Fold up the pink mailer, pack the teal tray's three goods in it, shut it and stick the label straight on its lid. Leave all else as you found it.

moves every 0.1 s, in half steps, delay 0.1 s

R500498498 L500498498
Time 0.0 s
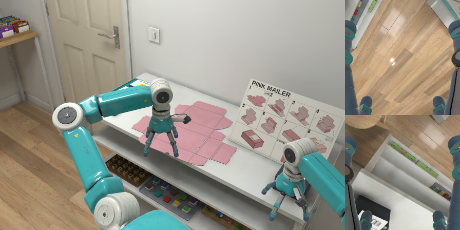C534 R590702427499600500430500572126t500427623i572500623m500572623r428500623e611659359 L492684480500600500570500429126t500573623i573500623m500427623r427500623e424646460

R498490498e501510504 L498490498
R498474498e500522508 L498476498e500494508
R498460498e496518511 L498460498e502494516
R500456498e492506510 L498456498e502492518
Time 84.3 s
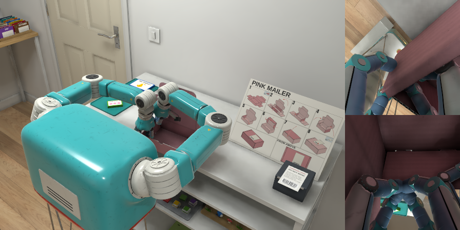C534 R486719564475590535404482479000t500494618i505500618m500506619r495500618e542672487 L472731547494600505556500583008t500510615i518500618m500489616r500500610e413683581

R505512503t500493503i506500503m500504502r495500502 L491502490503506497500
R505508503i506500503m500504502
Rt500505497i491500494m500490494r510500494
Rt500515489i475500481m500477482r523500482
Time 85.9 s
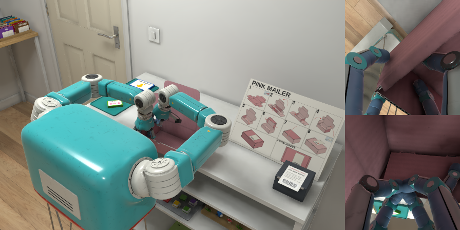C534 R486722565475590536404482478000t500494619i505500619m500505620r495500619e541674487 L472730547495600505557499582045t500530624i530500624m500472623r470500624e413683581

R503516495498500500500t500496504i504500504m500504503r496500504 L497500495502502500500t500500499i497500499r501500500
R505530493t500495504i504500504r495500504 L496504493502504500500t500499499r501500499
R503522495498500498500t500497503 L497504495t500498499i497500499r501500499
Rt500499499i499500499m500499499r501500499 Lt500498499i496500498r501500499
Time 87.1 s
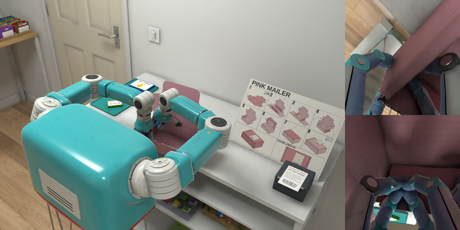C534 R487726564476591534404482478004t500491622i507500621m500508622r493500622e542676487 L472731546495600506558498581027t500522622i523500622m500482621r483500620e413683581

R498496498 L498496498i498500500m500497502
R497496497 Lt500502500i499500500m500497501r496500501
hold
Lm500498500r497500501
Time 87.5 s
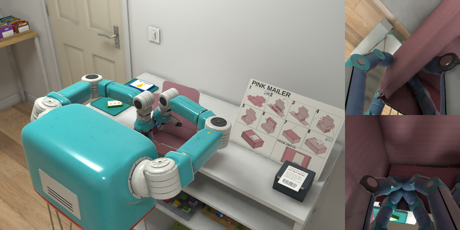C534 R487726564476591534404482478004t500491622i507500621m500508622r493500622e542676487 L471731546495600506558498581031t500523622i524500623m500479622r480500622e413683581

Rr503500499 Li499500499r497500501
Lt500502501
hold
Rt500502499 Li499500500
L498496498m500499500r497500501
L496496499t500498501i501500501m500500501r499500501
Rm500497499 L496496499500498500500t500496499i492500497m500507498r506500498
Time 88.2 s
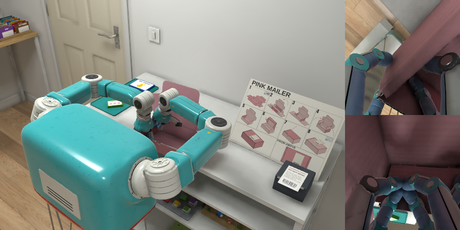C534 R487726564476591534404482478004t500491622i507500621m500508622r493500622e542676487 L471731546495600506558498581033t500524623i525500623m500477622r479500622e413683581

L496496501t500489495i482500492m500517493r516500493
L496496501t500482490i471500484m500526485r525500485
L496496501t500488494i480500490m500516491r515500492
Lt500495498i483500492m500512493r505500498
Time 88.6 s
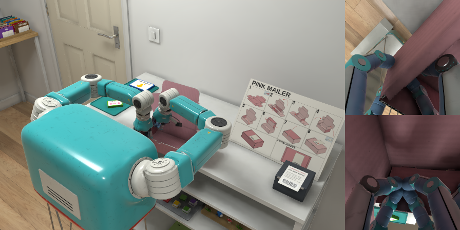C534 R487726564476591534404482478004t500491622i507500621m500508622r493500622e542676487 L471731546495600506558498582016t500515619i520500621m500485620r492500616e412683582

L498496498t500501501i486500494m500510495r496500504
Lt500499500i484500492m500511494r497500502
Lt500495497i478500488m500517489r504500497
Li477500487m500518489r506500496
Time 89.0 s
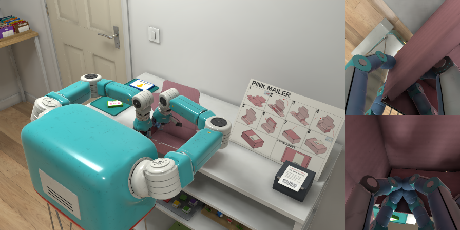C534 R487726564476591534404482478004t500491622i507500621m500508622r493500622e542676487 L470731546495600506558498582013t500512618i520500621m500486620r496500615e412683582

Lt500494497
R500494498 Lt500495497m500518489
R500482498
R502466498
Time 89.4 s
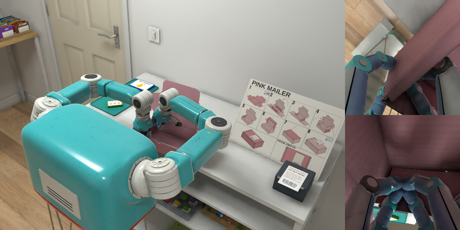C534 R487726563476591534404482478004t500491622i507500621m500508622r493500622e542676487 L470731546495600506558498582011t500511617i519500621m500486619r499500613e412683582

R498460498
R494462499500498500500
R486472501500494502500
R479482505500492502500
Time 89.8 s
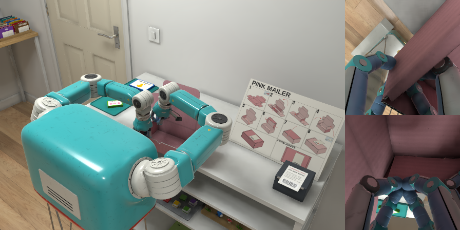C534 R487718564475591534404482477004t500491622i507500621m500508622r493500622e542672487 L470731546495600506558498582011t500510617i519500621m500486619r499500613e412683582

R484490504
hold
hold
R494512501
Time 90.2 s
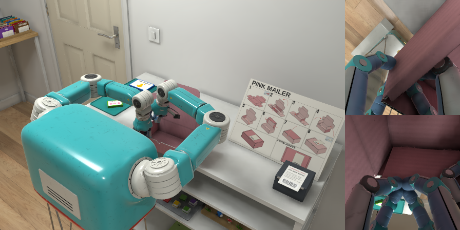C534 R484717564473591533405481474004t500491622i507500621m500508622r493500622e540672488 L470731546495600506558498582011t500510617i519500621m500486619r499500613e412683582

R490524502
R496528499
R503526497
R505530495 Lt500494496i476500485m500520487r504500497
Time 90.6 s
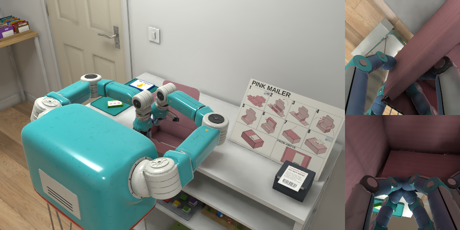C534 R483721565473590534405481474003t500491622i507500621m500507621r493500622e539674488 L470731546495600506558498582011t500510617i519500621m500486619r499500613e412683582

R507538494 L500496500500500500500t500492495i473500483m500522485r507500495
R507538496497500497500 Lt500490493i470500479m500525481r510500492
Ri497500499 Lt500490493i470500478m500526480r511500492
Rm500498499
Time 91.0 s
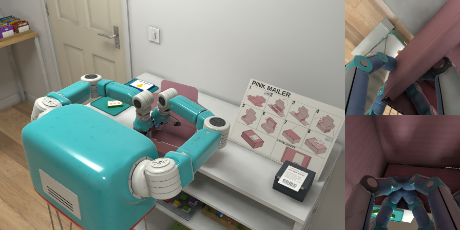C534 R485727564473590533405482474002t500491622i508500622m500507622r492500622e540677487 L470731547494600506557499582009t500509616i518500621m500487619r500500612e412683582

Li470500478r510500493
R496494499
R498476498
R498456498
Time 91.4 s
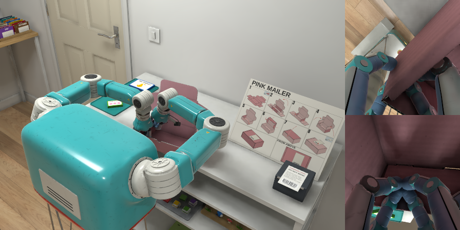C534 R485726564474591533405482474002t500491622i508500622m500507622r492500622e540677488 L470731546494600505557499582008t500509616i518500620m500488619r500500612e412683582

R490454502
R485466506
R487480507 Lt500492495i473500482m500522484r507500495
Lt500497498i480500488m500516490r501500500
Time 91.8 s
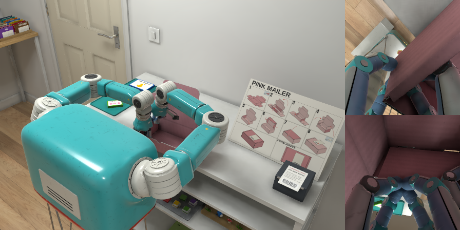C534 R483718565474590533405482474003t500491622i508500622m500508622r493500622e539672489 L470731546494600506557498582008t500509616i517500620m500488619r500500612e412683582

R500496498
hold
R500498498
R500506498
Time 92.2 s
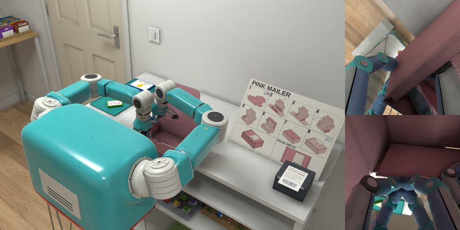C534 R482718565474591533405482474003t500491622i508500622m500508622r493500622e539672489 L470731546494600506558498582009t500510617i517500620m500488619r500500612e412683582

R502514498
R502518498
R500520498
R502526498 L500496498t500495497i478500487m500518488r503500498
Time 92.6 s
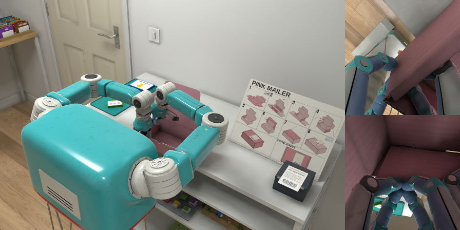C534 R483720565473590534405482474003t500491622i507500621m500508622r493500622e539673489 L470731546494600506557498582009t500510617i517500620m500488619r500500612e412683582

R503534497 Lt500493495i475500483m500521485r506500495
R505540497 Lt500490493i472500480m500524482r509500493
R507544496 Li470500479m500525481r510500492
R507544496 Lt500490493
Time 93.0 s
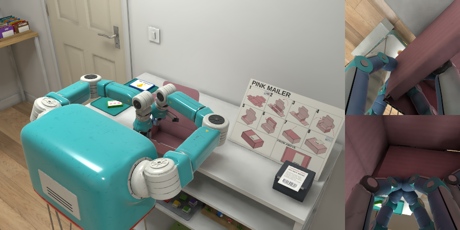C534 R482721565472589535405481473004t500491622i507500620m500508621r493500622e540674488 L470731546494600506557498582008t500509617i517500620m500488619r500500612e412684582

hold
hold
L500500502500500500500
hold
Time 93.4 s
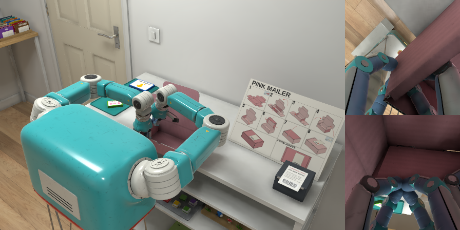C534 R483721565472589536406481473004t500491622i507500620m500509620r493500622e540675488 L470732546494600506557498582007t500509617i517500620m500488619r500500612e412684582

hold
L500498502
R506542499
Lt500493495i474500483m500521485r506500496
Lt500502501i487500493m500508495r494500504
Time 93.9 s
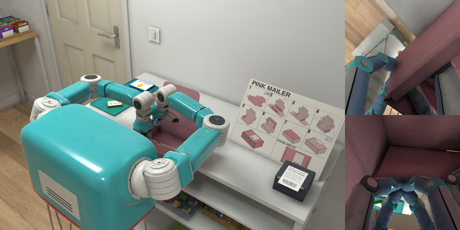C534 R483721565472589536406481474004t500491622i507500620m500509620r493500622e540675488 L470732546494600506557499582007t500509617i517500620m500488619r500500612e412684582

Lt500513505i503500501m500492503r479500510
Lt500515506i508500503m500487504r475500511
Lt500517506i509500503m500485504r472500510
Lt500514504m500491502r476500506
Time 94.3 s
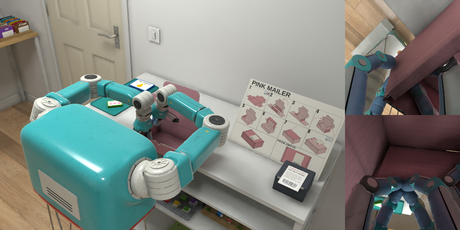C534 R483721565472589536406481474004t500491622i507500620m500509620r493500622e540675488 L470731546494600506557498582026t500519621i522500622m500480622r486500620e412684582

Lt500510503i502500500m500497501r480500504
Lt500507502r484500503
hold
Lt500497499i495500499m500504499r503500499
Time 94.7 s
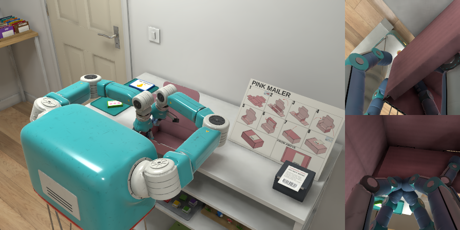C534 R483721565472589535406481474004t500491622i507500620m500509620r493500622e540675488 L470731546494600506557498582041t500528624i525500623m500474623r471500624e412684582

Lt500491497i490500497m500509497r511500497
Lt500491496i490500496m500510496r513500495
Lt500493498i494500498r511500497
Lt500498500i497500499m500501500r505500499
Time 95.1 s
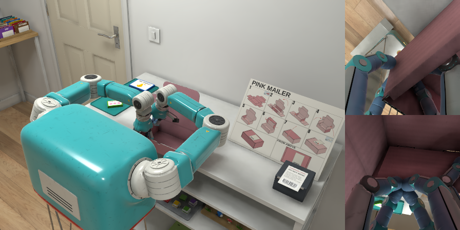C534 R483721565472589535406481473004t500491622i507500620m500509620r493500622e540675488 L471731546495600506557498582025t500521621i519500621m500483620r479500621e412684582

Lt500500501i500500501m500497502r500500501
Lm500496502
hold
Lm500498501
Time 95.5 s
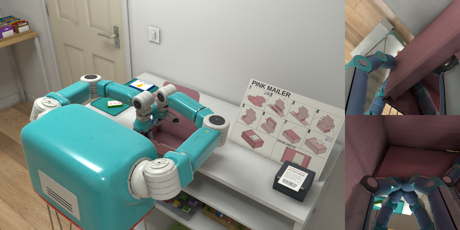C534 R483721565472589535406481474004t500491622i507500620m500509620r493500622e540675488 L471731546494600506557498582027t500521622i520500622m500481621r480500622e412684582

Lt500500501r499500501
Lt500501501i500500501m500498501
hold
Lt500502500i502500500m500497500r497500500
Li503500499m500497500
Lt500502500i503500500
Lr497500501
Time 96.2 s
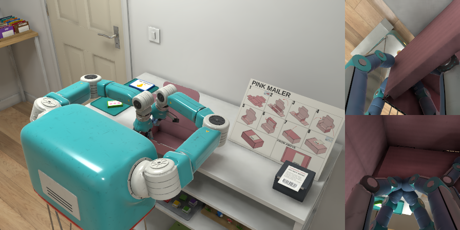C534 R483721565472589535406481474004t500491622i507500620m500509620r493500622e540675488 L470731546494600506557498582032t500522622i522500622m500477622r479500622e412684582

hold
hold
hold
Lr497500501
hold
hold
hold
Lt500502501
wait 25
R508542498
R511544495
R513546495
R515546493
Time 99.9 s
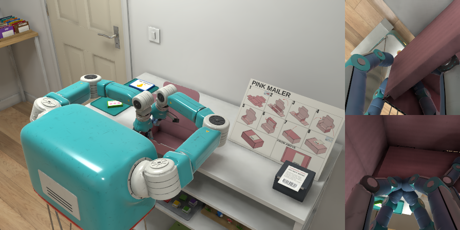C534 R483721565472589536406481473004t500491622i507500620m500509620r493500622e540675488 L470731546494600506557498582033t500523623i524500623m500476623r479500622e412684582

hold
hold
hold
hold
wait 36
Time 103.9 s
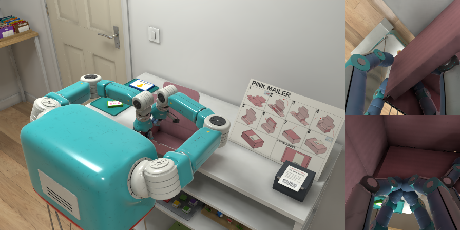C534 R483721565471589536406480473005t500491622i506500620m500509620r493500622e541675487 L470731546495600506557498582033t500523623i524500623m500476623r479500622e412684582

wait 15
R515548493 L500498502i501500500
L501498504t500503500i502500500m500499500r496500501
R515550493 L503500505t500504500i503500500m500497500r495500501
L503504505i503500500r494500501
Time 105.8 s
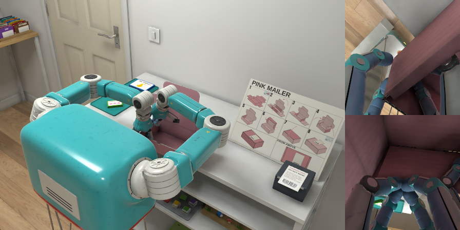C534 R483721565471589536406480473005t500491622i506500620m500509620r493500622e541675487 L470731546494600506557498582034t500523622i525500623m500476623r478500622e412684582

L503504505t500504501m500498501
Lt500504501r496500501
hold
Lr499500500
Lt500503501
hold
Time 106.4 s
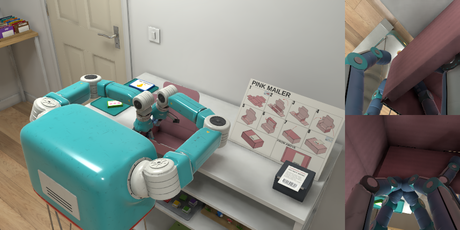C534 R483721565471588537406480473005t500491622i506500620m500509620r493500622e541675487 L471732546494600506558498582041t500527623i527500623m500473623r472500623e412684582

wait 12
Lt500501501
hold
hold
Lt500501500
hold
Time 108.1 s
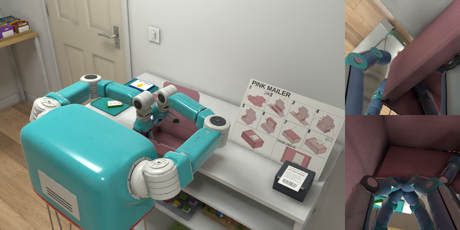C534 R483721565471588537406480473005t500491622i506500620m500509620r493500622e541675487 L471732547494600506558498582041t500527624i527500623m500473623r472500623e412684582

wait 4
Lt500501500
hold
Lt500502500i501500500m500499500
L503500503t500504500i502500500m500498500r499500500
L504502501t500503500i501500500m500499500
L506502501t500505500i503500500m500497500r497500500
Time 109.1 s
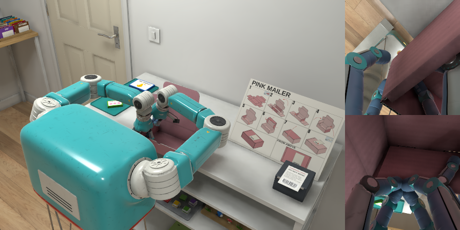C534 R483721565471588537406480473005t500491622i506500620m500509620r493500622e541675487 L471732547494600506558498582044t500529623i528500623m500472623r472500623e412684582

L508502500i502500500
Lt500503500
L504500499t500499500
Lt500498500
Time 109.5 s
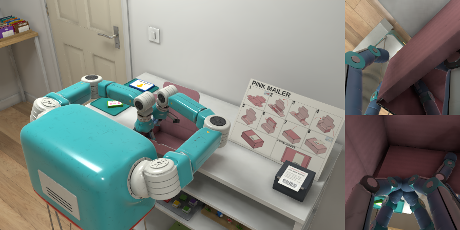C534 R483721565471588536406480473005t500491622i506500620m500509620r493500622e541675487 L472732546494600506557498582050t500533623i530500623m500470624r469500623e413684581

L502500502
Lt500499500
hold
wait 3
L505502505
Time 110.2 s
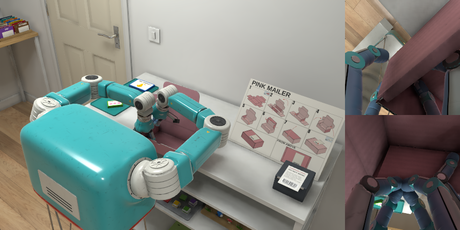C534 R483721565471589536406480473005t500491622i506500620m500509620r493500622e541675487 L472732546494600506557498582048t500531623i530500623m500469624r469500623e413684581

hold
hold
hold
hold
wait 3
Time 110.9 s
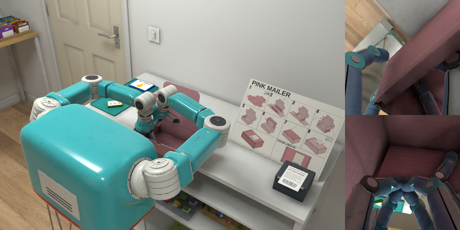C534 R483721565471589536406480473005t500491622i506500620m500509620r493500622e541675487 L472733546494600506557498582048t500531623i530500623m500469624r469500623e413684581

hold
hold
hold
hold
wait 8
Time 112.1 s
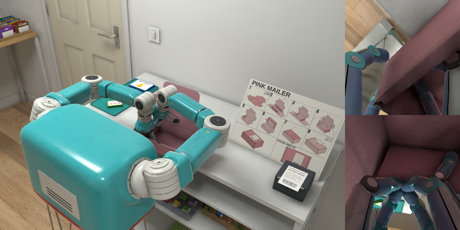C534 R483721565471589536406480473005t500491622i506500620m500509620r493500622e541675487 L472733546494600506557498582048t500531623i530500623m500469624r469500623e413684581

hold
hold
hold
hold
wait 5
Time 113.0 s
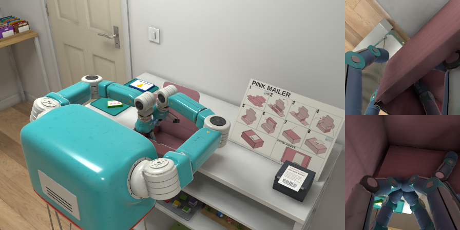C534 R483721565471589536406480473005t500491622i506500620m500509620r493500622e541675487 L472733546494600506557498582048t500531623i530500623m500469624r469500623e413684581

hold
hold
hold
hold
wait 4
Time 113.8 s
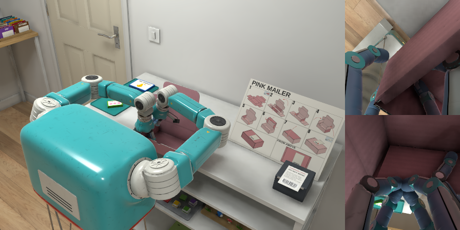C534 R483721565471589536406480473005t500491622i506500620m500509620r493500622e541675487 L472733546494600506557498582048t500531623i530500623m500469624r469500623e413684581

hold
hold
hold
hold
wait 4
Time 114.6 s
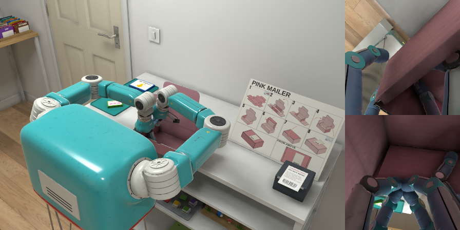C534 R483721565471589536406480473005t500491622i506500620m500509620r493500622e541675487 L472733546494600506557498582048t500531623i530500623m500469624r469500623e413684581

hold
hold
hold
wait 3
L501480504503498495500t500499500i498500500m500503500r501500500
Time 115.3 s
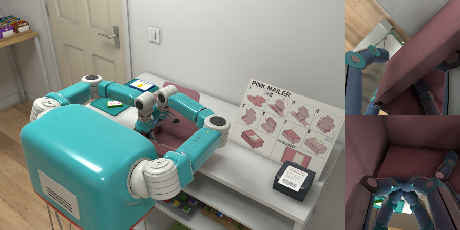C534 R483721565471589536406480473005t500491622i506500620m500509620r493500622e541675487 L472733546494600506557498582048t500531623i530500623m500469624r469500623e413684581

L501458504506498488500t500497499i495500499m500506498r505500499
L500444502515500484500t500489497i484500495m500517494r516500495e495456507
L498442500523500483500t500496500i496500500m500503500r504500500e503434503
L498450500525500484500t500500501i499500500m500500501r500500501e501440504
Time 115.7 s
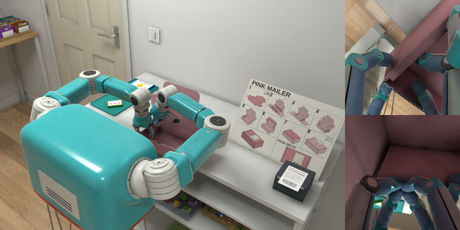C534 R483721565471589536406480473005t500491622i506500620m500509620r493500622e541675487 L472723547504599515556486581033t500524621i522500621m500478621r478500621e412679582

L500460502521500485500t500498500i494500498m500507498r504500499e504460499
L501478504512500489500t500490496i484500494m500518493r515500494
L502490508507500494500t500489495i484500493m500517492r517500493
L502496508505500495500t500501502i504500503m500496503r496500503
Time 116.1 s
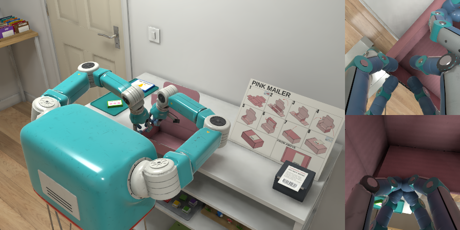C534 R483721565471589536406480473005t500491622i506500620m500509620r493500622e541675487 L471716547514595528554469579018t500518620i513500619m500487619r486500619e412669583

L501498506503498495500t500503504i506500506m500493506r495500506
L501500506501498496500
L502500508503500497500t500498501i499500502m500501502r501500502
L502498508503500497500t500496500r503500500
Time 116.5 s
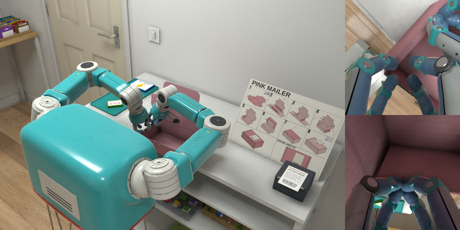C534 R483721565471589536406480473005t500491622i506500620m500509620r493500622e541675487 L471716548517594531552465578024t500519623i517500623m500483623r483500623e411669583

L501498506501498496500t500497499i494500498m500505498r506500498
L501500506501498496500t500488494i482500490m500518490r519500490
L501500506t500496500i496500500m500504500r504500500
L501500506502500498500t500499502
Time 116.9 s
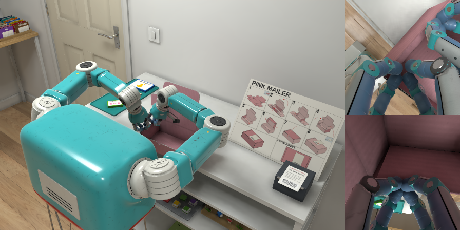C534 R483721564471589536406480473005t500491622i506500620m500509620r493500622e541675487 L471715549519593533550462578005t500511620i507500619m500492619r493500619e410669584

L501500506503500495500t500501503i502500503m500499503r499500503
L502500508t500497501i499500501m500502501
L502500508502498498500t500497499i497500499m500503499r503500499
Lt500492495i488500493m500512493r512500493
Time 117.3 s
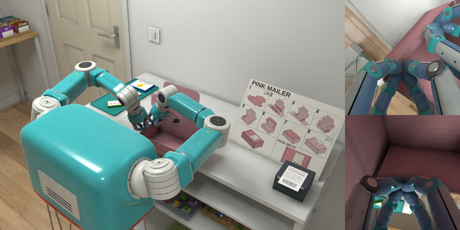C534 R483721564471589536406480473005t500491622i506500620m500509620r493500622e541675487 L471715550522591534549460577006t500510623i509500623m500491623r491500623e409669584

Lt500498500i499500500m500501500r501500500
Lt500498500i497500499m500504499r503500499
hold
Li496500498r505500498
Lt500499501i501500501m500500501r499500501
Lm500500501
